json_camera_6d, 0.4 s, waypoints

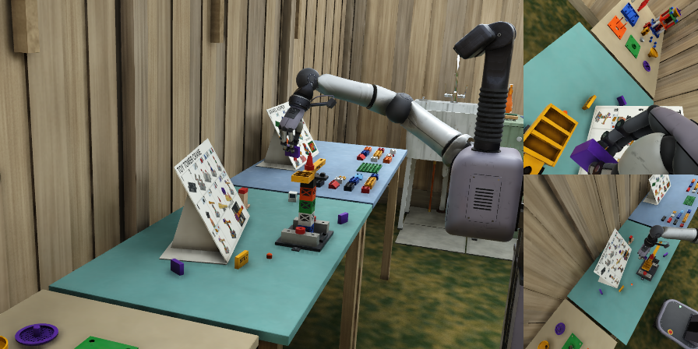R 88 -78 1756, 1 90 45, -59 36 -72, 9, tips 12 26 105, 19 47 106, 5 49 106, -9 36 47. Base. Camera 651, 4 -97 -25
{"arm": {"position": [0.088, -0.078, 1.756], "rotation": [0.805, 0.258, -0.534, -0.593, 0.363, -0.719], "gripper": 0.009, "thumb": [0.012, 0.026, 0.105], "index": [0.019, 0.047, 0.106], "middle": [0.005, 0.049, 0.106], "ring": [-0.009, 0.036, 0.047]}, "base": [0.000, 0.000, 0.000]}

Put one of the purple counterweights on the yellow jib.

{"arm": {"position": [0.123, -0.063, 1.747], "rotation": [0.901, 0.246, -0.356, -0.432, 0.463, -0.774], "gripper": 0.000, "thumb": [0.013, 0.042, 0.100], "index": [0.018, 0.038, 0.102], "middle": [0.005, 0.043, 0.102], "ring": [-0.009, 0.037, 0.047]}, "base": [0.000, 0.000, 0.000]}
